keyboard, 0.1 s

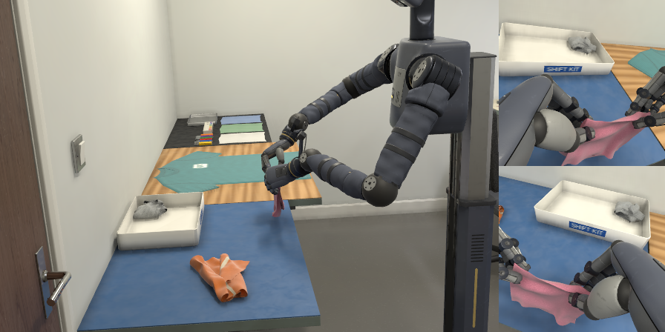R 54 596 2062, 1 86 -51, -100 0 -3, 0, tips 16 36 125, 22 52 126, 3 50 126, -13 47 122, -28 49 109. L 57 595 1965, -2 64 77, 100 0 3, 0, tips 15 -35 126, 20 -51 126, 4 -49 127, -12 -47 121, -27 -49 109. Base. Camera 748, -1 26 97, 100 6 0

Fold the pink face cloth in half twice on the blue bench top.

L> x1
